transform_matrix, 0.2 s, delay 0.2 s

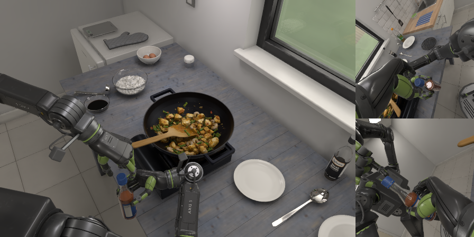R 244 -233 224, -91 42 1, 42 91 1, 38, tips 16 16 124, 20 69 125, 4 68 126, -12 68 122, -27 63 109. L 243 -235 341, 0 0 -100, -2 100 0, 28, tips 15 -17 125, 15 -76 125, 6 -44 74, -10 -40 66, -22 -39 60. Camera -163 -491 984, 70 16 -69, 22 -98 -1
right matrix: 0.002 0.419 -0.908 0.244 -0.012 0.908 0.419 -0.233 1.000 0.010 0.007 0.224; gripper: 0.038; thumb: 0.016 0.016 0.124; index: 0.020 0.069 0.125; middle: 0.004 0.068 0.126; ring: -0.012 0.068 0.122; little: -0.027 0.063 0.109
left matrix: -1.000 -0.019 -0.003 0.243 -0.019 1.000 0.002 -0.235 0.003 0.002 -1.000 0.341; gripper: 0.028; thumb: 0.015 -0.017 0.125; index: 0.015 -0.076 0.125; middle: 0.006 -0.044 0.074; ring: -0.010 -0.040 0.066; little: -0.022 -0.039 0.060

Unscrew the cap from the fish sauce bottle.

right matrix: -0.047 0.416 -0.908 0.250 -0.041 0.908 0.418 -0.229 0.998 0.057 -0.025 0.225; gripper: 0.023; thumb: 0.018 0.057 0.110; index: 0.019 0.046 0.118; middle: 0.004 0.055 0.120; ring: -0.012 0.060 0.119
left matrix: -1.000 -0.024 -0.006 0.248 -0.024 1.000 0.003 -0.233 0.006 0.003 -1.000 0.324; gripper: 0.014; thumb: 0.015 -0.027 0.125; index: 0.015 -0.067 0.125; middle: 0.006 -0.043 0.075; little: -0.021 -0.039 0.060
